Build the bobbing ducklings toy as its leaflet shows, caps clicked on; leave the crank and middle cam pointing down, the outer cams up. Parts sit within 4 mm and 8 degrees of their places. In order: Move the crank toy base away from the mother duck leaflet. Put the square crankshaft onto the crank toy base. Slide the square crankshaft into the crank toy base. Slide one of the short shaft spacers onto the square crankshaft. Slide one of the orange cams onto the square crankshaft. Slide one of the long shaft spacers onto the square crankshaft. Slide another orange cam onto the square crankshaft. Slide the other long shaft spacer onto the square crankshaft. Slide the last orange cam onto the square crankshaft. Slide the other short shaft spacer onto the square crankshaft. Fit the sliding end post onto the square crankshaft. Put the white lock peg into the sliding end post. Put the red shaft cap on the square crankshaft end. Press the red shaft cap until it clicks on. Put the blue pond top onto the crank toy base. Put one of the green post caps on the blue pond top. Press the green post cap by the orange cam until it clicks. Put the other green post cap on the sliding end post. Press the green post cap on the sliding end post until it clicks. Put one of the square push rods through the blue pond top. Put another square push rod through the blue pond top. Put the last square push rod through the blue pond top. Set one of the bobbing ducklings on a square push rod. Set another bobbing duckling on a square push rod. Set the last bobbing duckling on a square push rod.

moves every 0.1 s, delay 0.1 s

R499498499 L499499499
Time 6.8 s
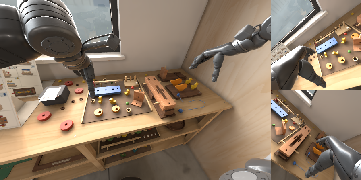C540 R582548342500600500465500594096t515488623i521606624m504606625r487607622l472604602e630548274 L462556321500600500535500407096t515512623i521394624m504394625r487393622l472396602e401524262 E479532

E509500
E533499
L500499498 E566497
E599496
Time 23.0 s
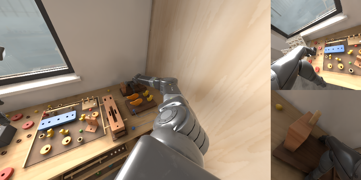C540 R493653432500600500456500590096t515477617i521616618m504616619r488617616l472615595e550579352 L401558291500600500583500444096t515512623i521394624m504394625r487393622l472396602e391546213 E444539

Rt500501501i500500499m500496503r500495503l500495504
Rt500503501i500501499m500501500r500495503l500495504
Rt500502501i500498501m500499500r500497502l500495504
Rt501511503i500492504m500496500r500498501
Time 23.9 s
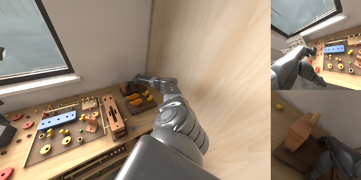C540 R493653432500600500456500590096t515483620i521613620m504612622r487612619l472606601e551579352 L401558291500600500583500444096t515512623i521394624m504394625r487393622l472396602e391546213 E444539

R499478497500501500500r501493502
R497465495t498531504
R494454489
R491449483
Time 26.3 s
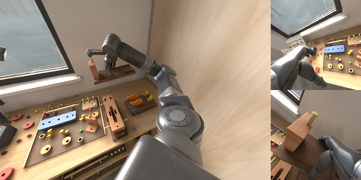C540 R462576379501600500456500590096t515484621i522614619m504614622r488613618l472604603e543563357 L401558291500600500583500444096t515512623i521394624m504394625r487393622l472396602e391546213 E444539

L500499498
hold
B501501500
Rt495527503 B503506501
B506512502
R498497497500500500500 B509519503
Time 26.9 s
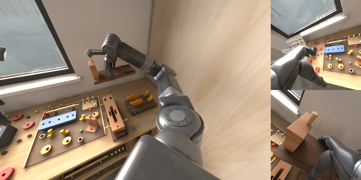C540 R461576379501600500456500590096t515484621i521614619m504614622r488613618l472604603e540563355 L401558291500600500583500444096t515512623i521394624m504394625r487393622l472396602e390546212 E444539

B513526504
Rt496526503r500488504 B516533505
B519539506
B521543507
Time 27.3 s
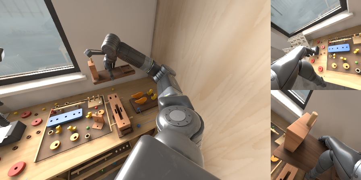C540 R461576379501600500456500590096t514484621i521614619m504614622r488613618l472604603e539564355 L401558290500600500583500444096t515512623i521394624m504394625r487393622l472396602e389546211 E444539

B524549508
Ri499479506r501487504 B526553509
B529557509
B530560510
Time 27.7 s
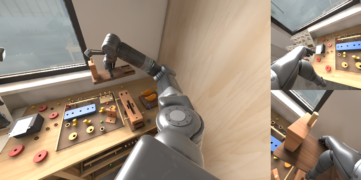C540 R461576379501600500456501590096t515484621i521614619m504613622r487613619l472604603e538564355 L401558291500600500583500444096t515512623i521394624m504394625r487393622l472396602e388546210 E444539

B531563510
B531564510
Rt496525503m501485502r501486504 B533566510
B533567511
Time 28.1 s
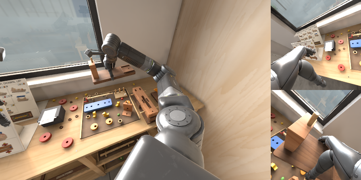C540 R462576379501600500456501590096t515484621i521614619m504613622r487613619l472604603e539563355 L401558291500600500583500444096t515512623i521394624m504394625r487393622l472396602e388546211 E444539

B533568511
B532566511
B533566511
B531563510
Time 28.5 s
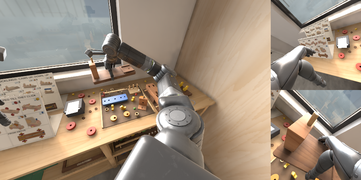C540 R462576379501600500456501590096t515484621i521614619m504613622r487613619l472604603e543564356 L401558291500600500583500444096t515512623i521394624m504394625r487393622l472396602e392546213 E444539

B530560509
B528556509
Rt495524503m501485503r501485504 B526553509
B524549508
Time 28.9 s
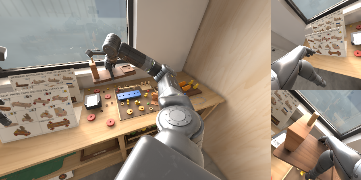C539 R462576380501600500456501590096t515484621i521614619m504613622r487613619l472604603e544563357 L402558291500600500583500444096t515512623i521394624m504394625r487393622l472396602e392546214 E444539

B521544507
B518538506
B516532505
B514526504
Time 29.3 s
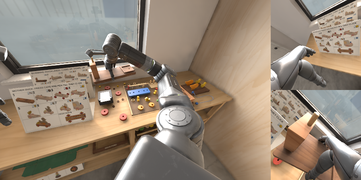C539 R462576380501600500456501590096t515483621i521614620m504613622r488613619l472604603e542563356 L402558291500600500583500444096t515512623i521394624m504394625r487393622l472396602e391546213 E444539

B510520503
B506513502
B503506501
hold
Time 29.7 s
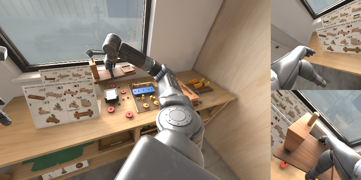C539 R462576380501600500456501590096t515483621i521614620m504613622r488613619l472604603e544563357 L402558291500600500583500444096t515512623i521394624m504394625r487393622l472396602e393546214 E444539

hold
hold
hold
hold
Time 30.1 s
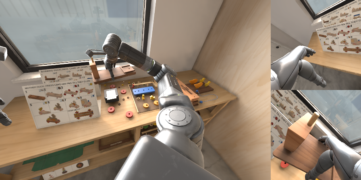C540 R462576380501600500456501590096t515483621i521614620m504613622r488613619l472604603e542563356 L401558291500600500583500444096t515512623i521394624m504394625r487393622l472396602e391546213 E444539

hold
hold
hold
hold
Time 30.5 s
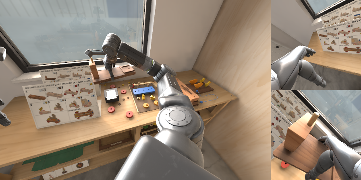C540 R462576379501600500456501590096t515483621i521614620m504613622r488613619l472604603e543563357 L401558291500600500583500444096t515512623i521394624m504394625r487393622l472396602e392546213 E444539

Rr501484504
R501498496
R504500491
R509504484
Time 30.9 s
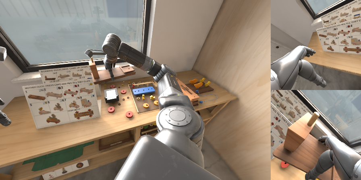C540 R462577379501600500456501590096t515483621i521614620m504613622r488612619l472604603e544564356 L401558291500600500583500444096t515512623i521394624m504394625r487393622l472396602e392546213 E444539

R514510474
R514517465
R510522461
R504525462499499500500
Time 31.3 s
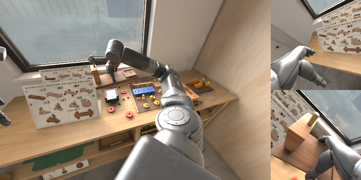C540 R467583368500600500456500590096t515483621i521614620m504613622r487612619l472604603e551564355 L401558291500600500583500444096t515512623i521394624m504394625r487393622l472396602e391546213 E444539

R500527464
R496529464
R493529465
R491530466
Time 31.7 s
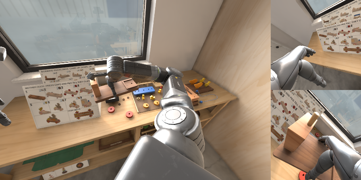C540 R467593356500600500455501589096t515483621i521614620m504613622r487612619l472604603e551567355 L401558291500600500583500444096t515512623i521394624m504394625r487393622l472396602e391546213 E444539

R489530467500500501500
R487530468
R485530470499499500500
R483531471499499500500e473523497
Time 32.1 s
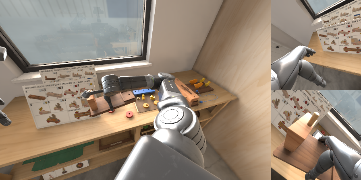C540 R462607343499600500455500589096t515483621i521614620m504613622r487612619l472604603e543575355 L401558291500600500583500444096t515512623i521394624m504394625r487393622l472396602e392546213 E444539

R482531473e473523495
R480531473e472525493
R478531475e472526490
R476532477e472527488
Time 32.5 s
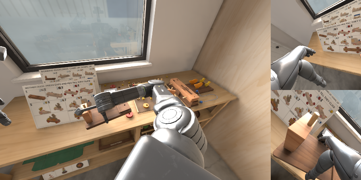C540 R455620332499600498455501589096t515483621i521614620m504613622r487612619l472604603e532585353 L401558291500600500583500444096t515512623i521394624m504394625r487393622l472396602e392546214 E444539

R474532480500499501500e474524487
R473531483e475520487
R470530487e475518487
R469528492t496524503r501483505e476515486
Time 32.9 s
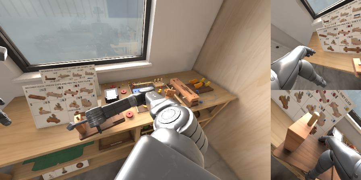C539 R444635324499600498454501589096t515483621i521614620m504613622r487612619l472604603e521595348 L401558291500600500583500444096t515512623i521394624m504394625r487393622l472396602e392546214 E444539

R470526497e480512488
R475523501e484509490
R484520501e491507493
R493515501e498505496
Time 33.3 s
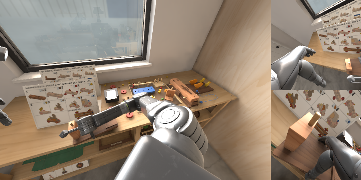C539 R432647323499600498454501589096t516483621i521614620m504613622r487612620l472604603e512601342 L402558291500600500583500444096t515512623i521394624m504394625r487393622l472396602e392546214 E444539

R498510500e501504498
R500508499t496516503i500487505m501490502r501490503e502503499
R501504499t499504501i500497501m500498500r500497501l500501500
Rt500499500i500501500m500501500r500501500
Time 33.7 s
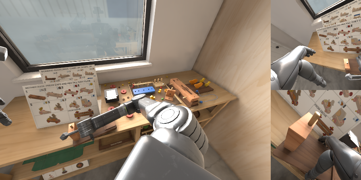C539 R430653323499600498454501589096t516483621i521614620m504613622r487612620l472604603e511603341 L402558291500600500583500444096t515512623i521394624m504394625r487393622l472396602e392546214 E444539

Rt500499499i500501499m500501499r500501499l500501499
Rt500499499i500501499m500502499r500501499l500502499
Rt500499498i500502498m500502498r500502498l500503498
Rt499495497i500506496m500506496r500507495l500508495
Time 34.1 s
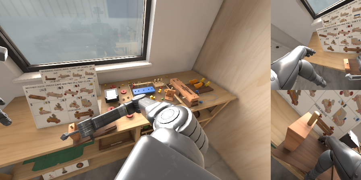C539 R430653323499600498454501589096t516480619i521616618m504615622r487614618l472605602e512603341 L401558291500600500583500444096t515512623i521394624m504394625r487393622l472396602e392546214 E444539

Rt500493495i500505496m500504496r500506495l500509493
Rt499496497i500502498r500504497l500509493
Ri500498501m500500499l500506495
Rr500499500
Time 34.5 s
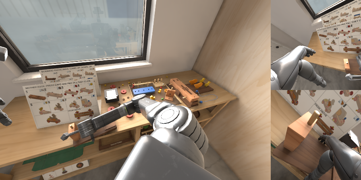C539 R430654323499600498454501589096t516475615i521621615m504619617r487620614l472614595e512603341 L401558291500600500583500444096t515512623i521394624m504394625r487393622l472396602e392546214 E444539

hold
Rt500500501
hold
hold
